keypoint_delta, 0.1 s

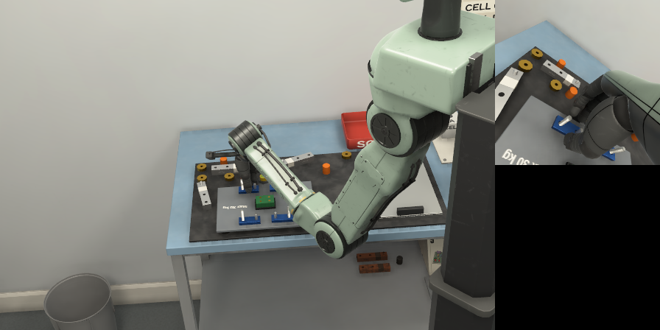R -91 1162 1555, 1 100 0, 7 0 100, 30, tips 20 31 149, 31 80 150, 8 81 150, -13 48 80. Base. Camera 1222, -5 58 81, 100 8 0

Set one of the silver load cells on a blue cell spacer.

R497473507502500504500500495t500499500i501501501m500500500r500500500
